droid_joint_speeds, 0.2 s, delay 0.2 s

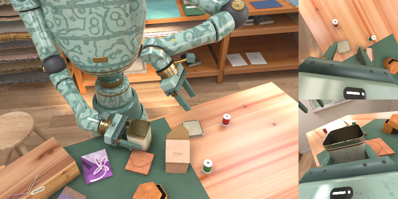R joints 15 -5 -32 64 -97 42 -111, 431 141 39, 35 92 -17, 93 -36 -1, 76. L joints 69 53 -91 126 96 -140 14, 385 316 158, 23 52 -82, 92 -39 1, 63. Torso joints 378. Camera 1002 176 727, -75 0 -67, 6 100 -6

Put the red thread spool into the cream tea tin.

[0.00, 0.00, 0.00, 0.00, 0.00, 0.00, 0.00, 0.40, -0.39, 0.39, -0.09, -0.14, -1.07, 0.78, -0.63, 0.39, 0.000]
